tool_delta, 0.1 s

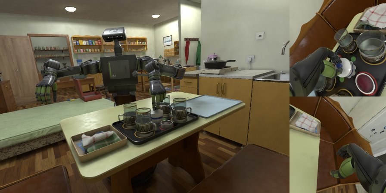R -508 174 778, 1 99 -14, 13 -14 -98, 60, tips 15 10 125, 21 84 125, 4 85 126, -12 84 122, -28 87 109. L 37 240 751, 0 100 0, -10 0 99, 14, tips 15 -31 124, 24 -60 126, 6 -60 125, -10 -42 56, -22 -42 51. Base. Camera 328, -2 23 97, 100 7 0

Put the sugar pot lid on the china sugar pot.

R500500500500500500501t500500500i500500500m500500500r500500500l500500500 L500500500500500500504t500503500i499497500m500497500r500500500l500500500 B500500500
